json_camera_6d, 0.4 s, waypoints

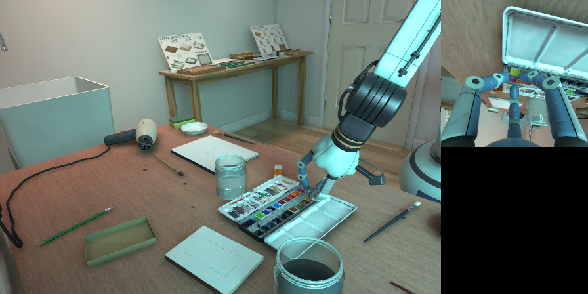R 212 91 698, -20 68 70, -93 10 -36, 21, tips 0 -19 146, 15 9 146, -15 9 146. Base. Camera 409, -7 -92 -39
{"arm": {"position": [0.212, 0.091, 0.698], "rotation": [0.322, 0.724, -0.610, -0.926, 0.105, -0.364], "gripper": 0.021, "thumb": [0.000, -0.019, 0.146], "index": [0.015, 0.009, 0.146], "middle": [-0.015, 0.009, 0.146]}, "base": [0.000, 0.000, 0.000]}

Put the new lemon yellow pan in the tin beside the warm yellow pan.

{"arm": {"position": [0.205, 0.081, 0.689], "rotation": [0.440, 0.679, -0.588, -0.867, 0.151, -0.475], "gripper": 0.030, "thumb": [0.000, -0.023, 0.146], "index": [0.019, 0.012, 0.147], "middle": [-0.020, 0.011, 0.147]}, "base": [0.000, 0.000, 0.000]}
